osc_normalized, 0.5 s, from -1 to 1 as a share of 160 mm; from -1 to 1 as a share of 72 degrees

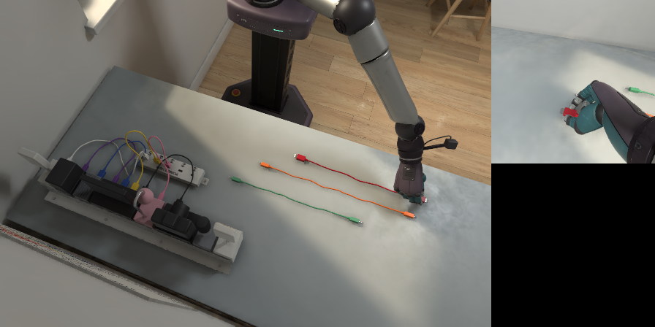R 454 667 803, 1 54 -84, 100 -2 0, 4, tips 16 32 124, 16 58 125, 7 44 64, -10 41 57, -22 41 51. Base. Camera 969 316 1797, -39 -17 -90, -37 93 -1

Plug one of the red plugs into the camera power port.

[0.126, -0.546, 0.236, -0.001, -0.002, -0.157, 1.00, 0.004, -0.055, 0.026, -0.008, 0.059, 0.033, 0.000, 0.007, -0.004, 0.002, 0.011, -0.003, -0.002, 0.006, -0.004, 0.000, 0.000, 0.000]
